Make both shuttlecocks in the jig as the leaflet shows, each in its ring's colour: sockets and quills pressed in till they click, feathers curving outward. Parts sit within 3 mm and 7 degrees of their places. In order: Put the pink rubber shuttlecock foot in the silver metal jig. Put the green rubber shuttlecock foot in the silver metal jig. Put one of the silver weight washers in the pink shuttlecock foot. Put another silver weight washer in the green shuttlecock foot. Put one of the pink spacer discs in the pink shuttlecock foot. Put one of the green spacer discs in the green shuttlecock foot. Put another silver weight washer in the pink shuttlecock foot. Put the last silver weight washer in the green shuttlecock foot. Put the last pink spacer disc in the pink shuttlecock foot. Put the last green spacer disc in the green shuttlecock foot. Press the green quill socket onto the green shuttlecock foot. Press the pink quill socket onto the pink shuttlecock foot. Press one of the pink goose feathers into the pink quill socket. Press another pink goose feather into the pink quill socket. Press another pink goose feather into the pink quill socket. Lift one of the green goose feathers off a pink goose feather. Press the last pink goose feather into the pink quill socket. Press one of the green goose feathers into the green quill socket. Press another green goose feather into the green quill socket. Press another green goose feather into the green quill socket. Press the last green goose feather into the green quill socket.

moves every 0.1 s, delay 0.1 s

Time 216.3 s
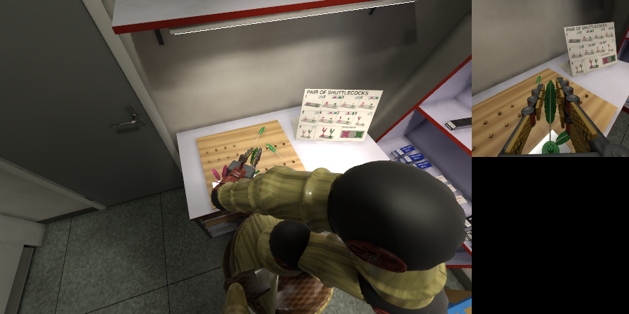C559 R520660352542537583590496456021e540549261

hold
R500505502495503500500
R500511505489507501500
R499522509480512502500
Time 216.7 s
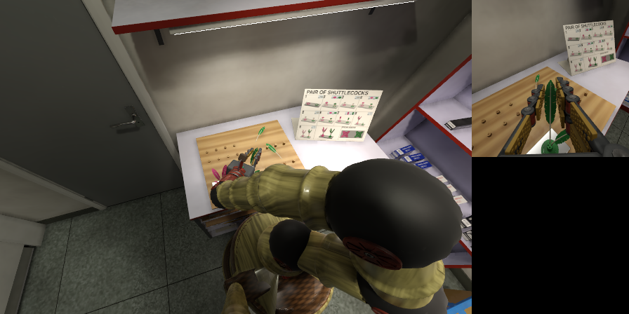C559 R519662354546543578588493452021e537548264

R497531513472516504500
R495539516467518509500
R493542517467518514500
R493543518472517520500e482504551
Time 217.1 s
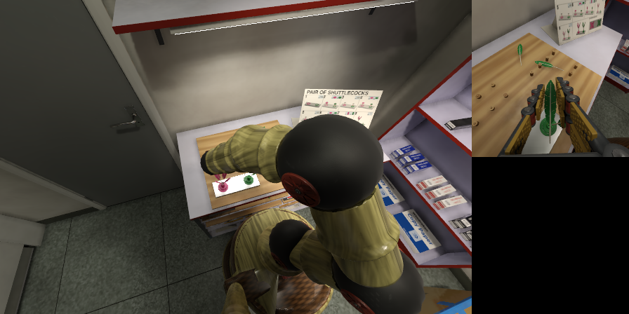C559 R518677359554574540576478438021e524546280

R493543518477516524500
R493542517485515526500
R493541517491515527500
R494541516496514525500
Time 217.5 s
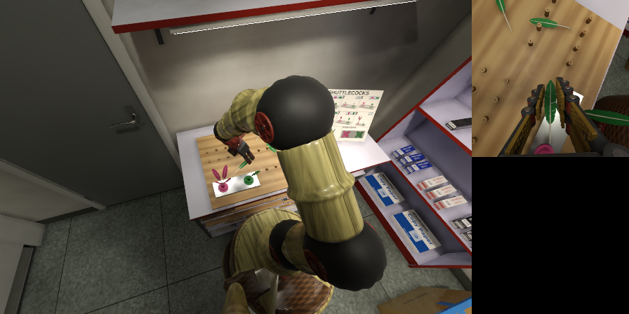C559 R514696366529595508567486427021e522549299

R494540516500512522500
R496536510502509516500
R498529505502506510500
R499520501502503505500
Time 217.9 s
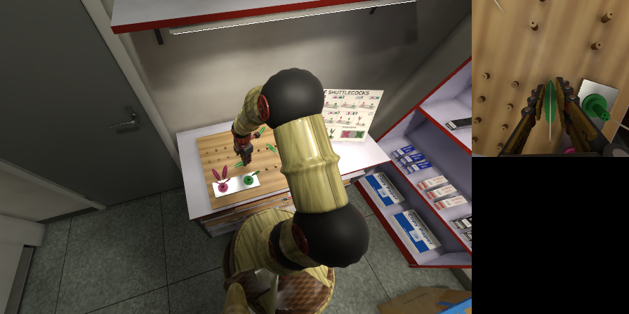C559 R512711372507600506557501418021e524556311

R500514498
R500508497
hold
R501500499
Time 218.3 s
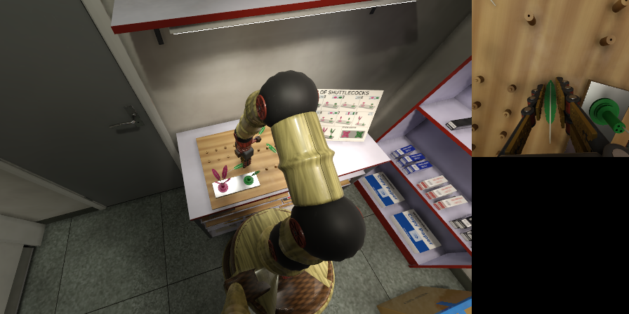C559 R512715372506600507557502418021e523558313

hold
hold
R501499499500500500510
hold
hold
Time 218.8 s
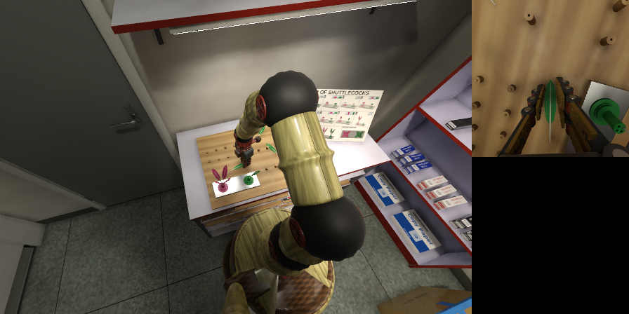C559 R512716372506600507557502418021e523558313

hold
hold
hold
hold
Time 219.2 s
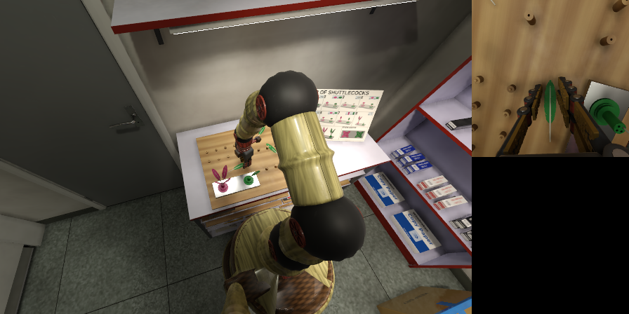C559 R512716372506600507557502418031e523558313

R501495499
R500489499499500501500
R500480499498502502500
R499476499496503504500
